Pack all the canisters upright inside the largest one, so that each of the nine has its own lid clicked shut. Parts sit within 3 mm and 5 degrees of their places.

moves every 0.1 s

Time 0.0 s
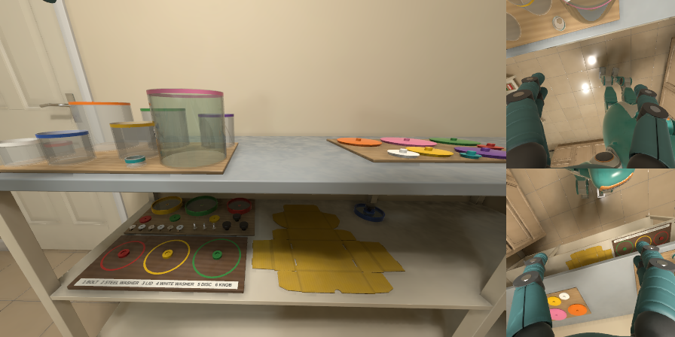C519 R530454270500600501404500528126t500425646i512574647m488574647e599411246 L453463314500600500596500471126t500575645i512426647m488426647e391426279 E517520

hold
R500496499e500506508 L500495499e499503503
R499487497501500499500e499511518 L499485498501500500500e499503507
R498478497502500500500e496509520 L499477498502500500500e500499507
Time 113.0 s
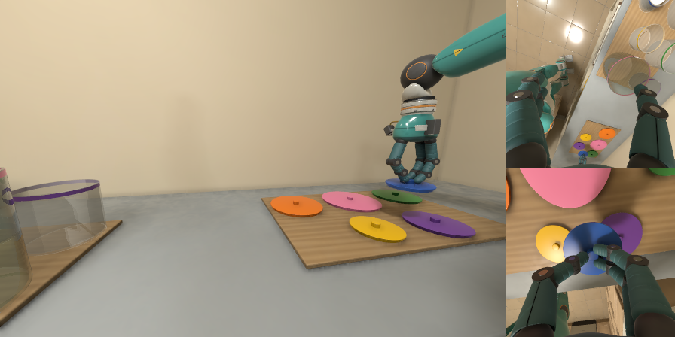C509 R599523351502600500600498509006t500489643i512512645m488511645e629448285 L410454245499600500449500586126t500575645i512426647m488426647e400428178 E465510

R438485498
R439485499
R438485499
R437486498
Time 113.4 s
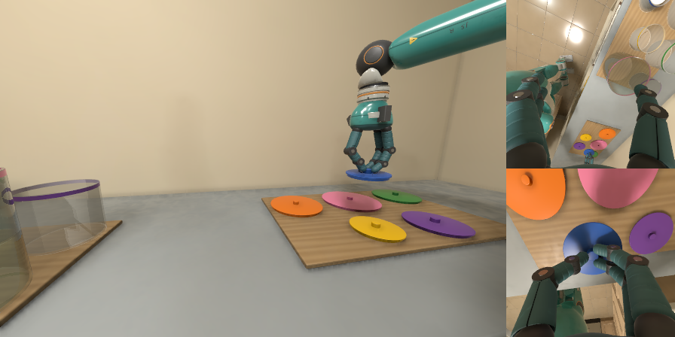C509 R569515350502600500600498509006t500489643i512512645m488511645e622451296 L410455245500600500449500586126t500575645i512426647m488426647e400428178 E465510

R438486498500500500500
R437486498
R438486498e460507533
R437487498e457504530
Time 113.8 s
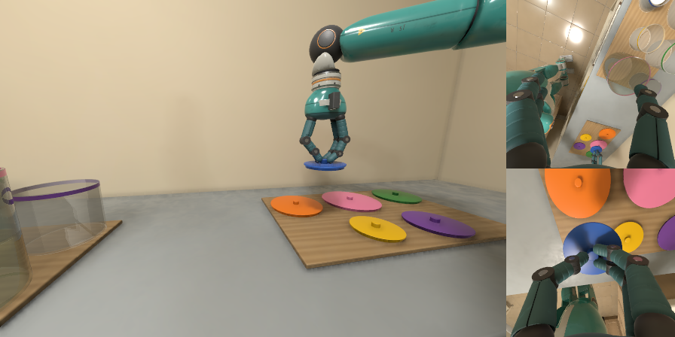C509 R542509349502600500600498509006t500489643i512512645m488511645e608456311 L410455245500600500449500586126t500575645i512426647m488426647e400428178 E465510

R438487498
R438488498
R437488498
R438488498501500500500
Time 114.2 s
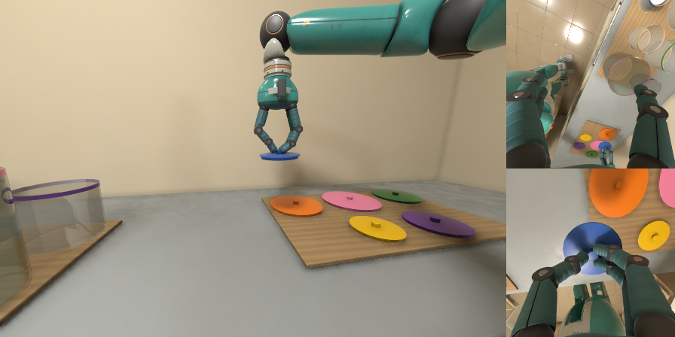C509 R515504348502600500600498509006t500489643i512512645m488511645e586457321 L410454245499600500449500586126t500575645i512426647m488426647e400428178 E465510

R438488498
R442489498
R451491497
R462493498
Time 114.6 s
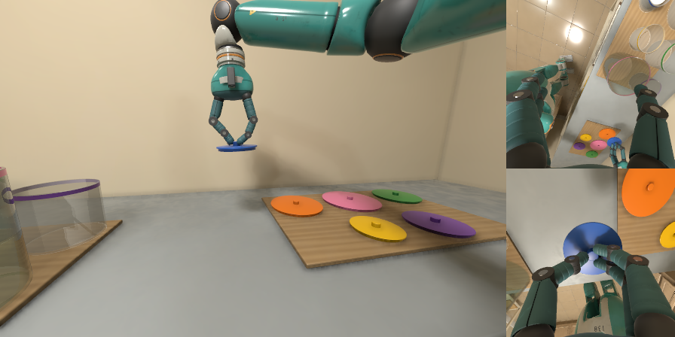C509 R494499347502600500600498509006t500489643i512512645m488511645e562457325 L410454245500600500449500586126t500575645i512426647m488426647e400428178 E465510

R474495499
R483497500
R492499500
R498500500
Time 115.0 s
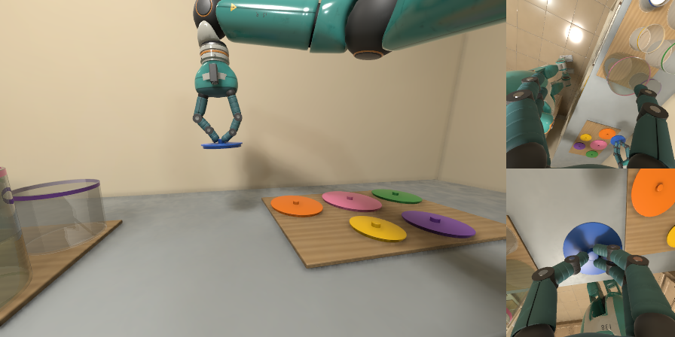C509 R486498347502600500600498509006t500489643i512512645m488511645e554456324 L410454245500600500449500586126t500575645i512426647m488426647e400428178 E465510

hold
hold
R500500500 B501501501
B503505509
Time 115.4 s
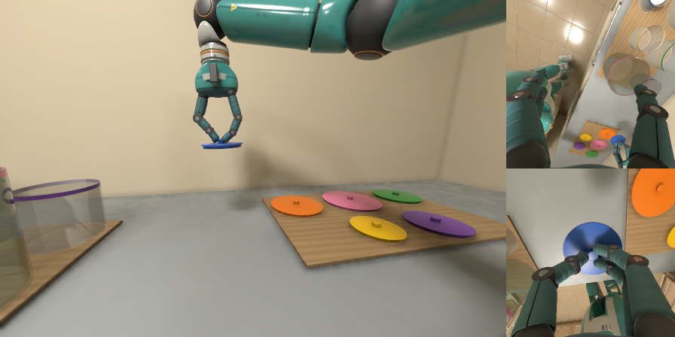C509 R486498347502600500600498509006t500489643i512512645m488511645e553456324 L410454245500600500449500586126t500575645i512426647m488426647e400428178 E465510

B508513523
B512521538
B516528549
B517531555
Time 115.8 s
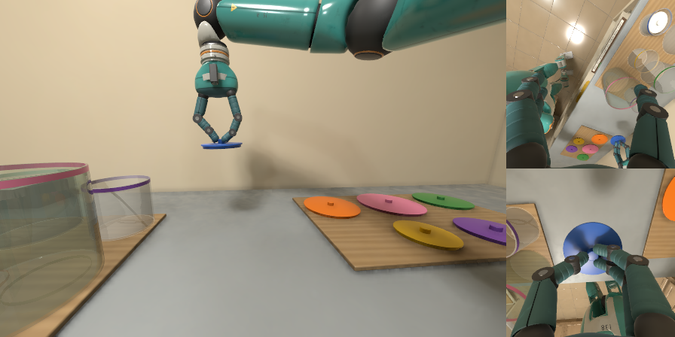C509 R486498347502600500600498509006t500489643i512512645m488511645e558456323 L410454245499600500449500586126t500575645i512426647m488426647e401428181 E465510

B517531554
B515527547
B512521537
B507512523
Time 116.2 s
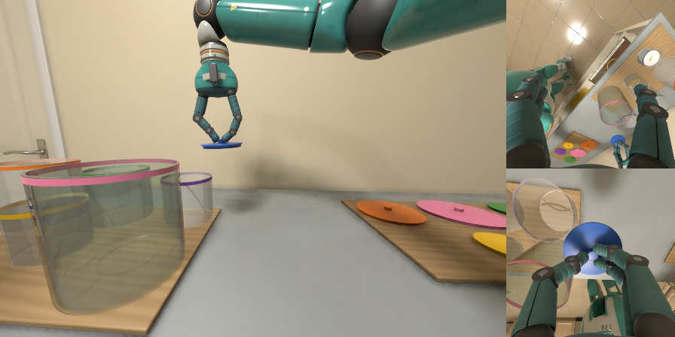C509 R486498347502600500600498509006t500489643i512512645m488511645e556456324 L410455245500600500449500586126t500575645i512426647m488426647e401428179 E465510

B504505511
B506506514
B514513530
B522522547
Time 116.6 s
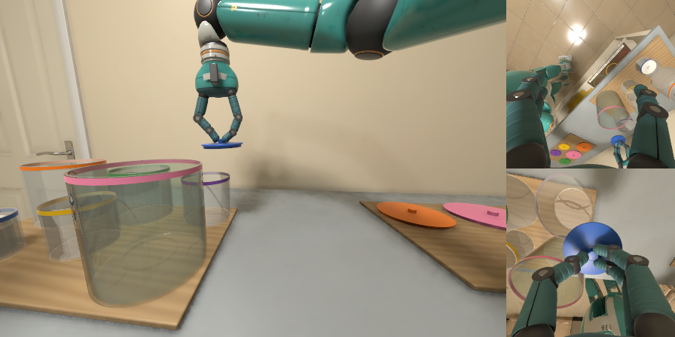C509 R486498347501600500600499509006t500489643i512512645m488511645e552456324 L410454245499600500450499586126t500575645i512426647m488426647e398428178 E465510

B528529558
B529530561
B526527555
B519520542
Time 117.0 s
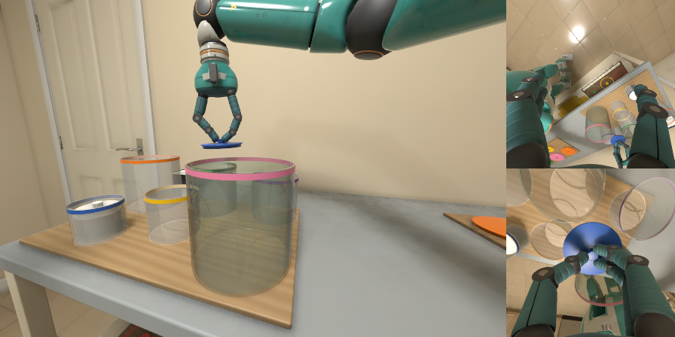C509 R486498347502600500600498509006t500489643i512512645m488511645e558456323 L410455245500600500449500586126t500575645i512426647m488426647e402428180 E465510

B510511523
B505504512
B509505518
B519511535
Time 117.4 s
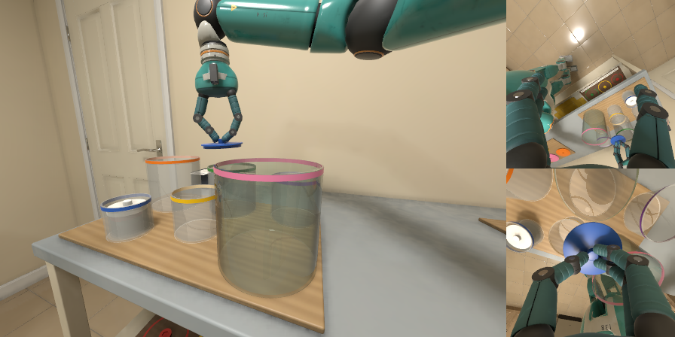C509 R486498347501600500600499509006t500489643i512512645m488511645e555456323 L410454245499600500450499586126t500575645i512426647m488426647e399428179 E465510

B529517551
B534520560
B534521561
B530518553
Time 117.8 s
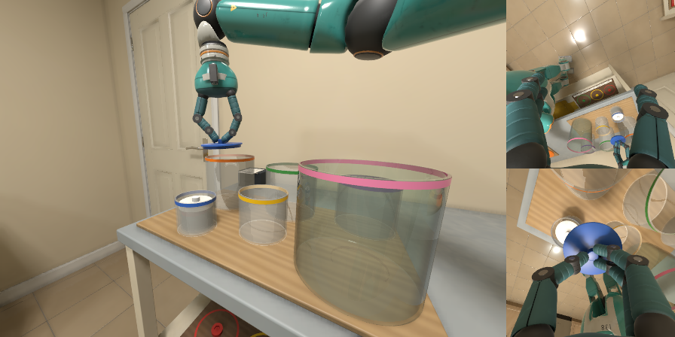C509 R486498347502600500600498509006t500489643i512512645m488511645e558456322 L410455245500600500449500586126t500575645i512426647m488426647e402428179 E465510

B522513539
B511506520
hold
hold
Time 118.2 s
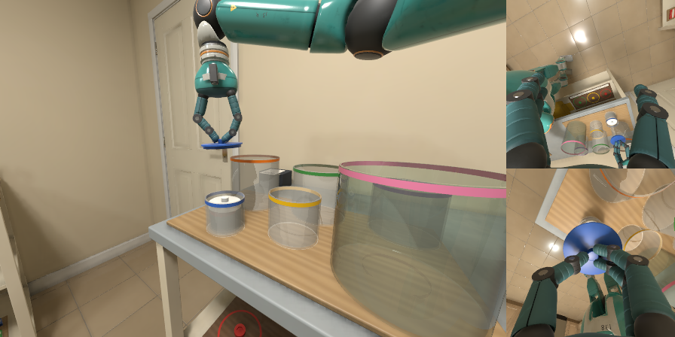C509 R486498347502600500600498509006t500489643i512512645m488511645e553456324 L410455245500600500449500586126t500575645i512426647m488426647e400428178 E465510

hold
hold
Rt500515493m500486494
hold
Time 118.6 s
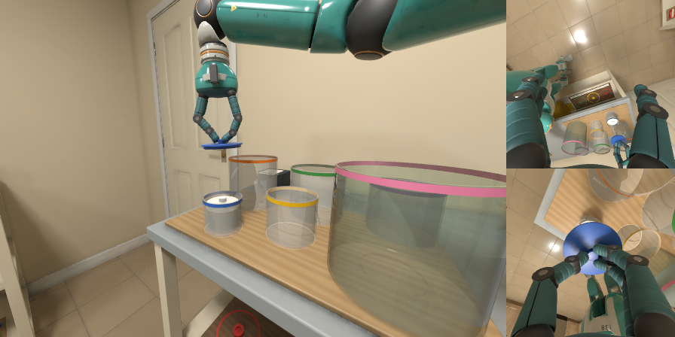C509 R486498347502600500600498509006t500489643i512511645m488511645e554456324 L410455245500600500449500586126t500575645i512426647m488426647e400428178 E465510

hold
hold
hold
R499509499
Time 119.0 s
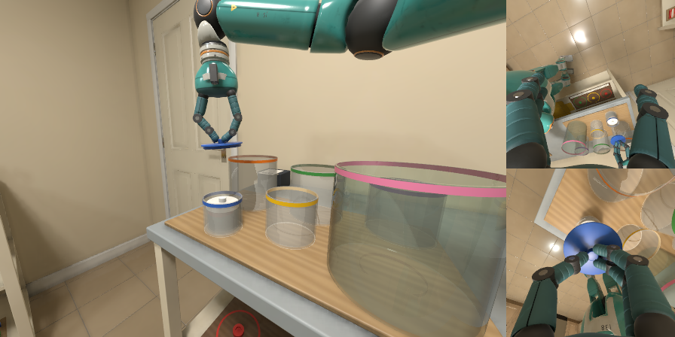C509 R486498347502600500600498509006t500489643i512511645m488511645e554456324 L410454245500600500449500586126t500575645i512426647m488426647e400428178 E465510

R499519499
R500533498
R500543497
R499545497
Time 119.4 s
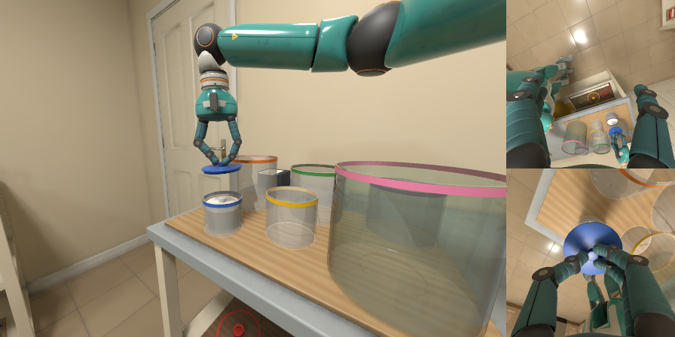C509 R485513345502600500600498509006t500489643i512511645m488511645e555462325 L410455245500600500449500586126t500575645i512426647m488426647e400428178 E465510

R499540497
R499529498500500501500
R500518499
R500509500
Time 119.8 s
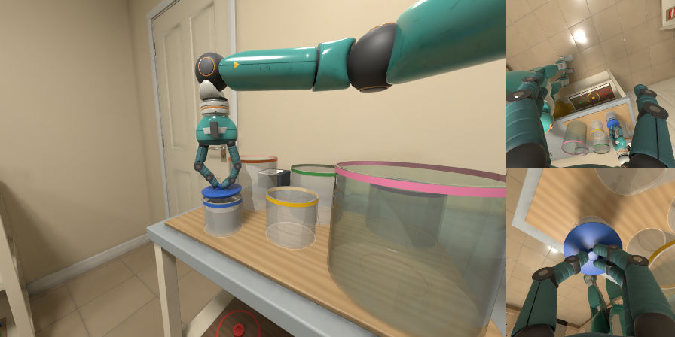C509 R485525345501600500600499509006t500489643i512511645m488511645e556469326 L410454245500600500449500586126t500575645i512426647m488426647e400428178 E465510

hold
hold
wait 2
R501501501499500501500
R502502502
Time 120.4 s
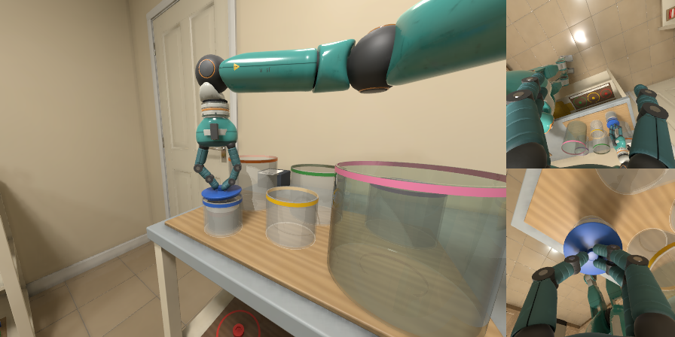C509 R485525345501600500600499509006t500489643i512511645m488511645e557469326 L410454245500600500449500586126t500575645i512426647m488426647e400428178 E465510

R502503502499500502500
R500504501
R500505500
R500506500
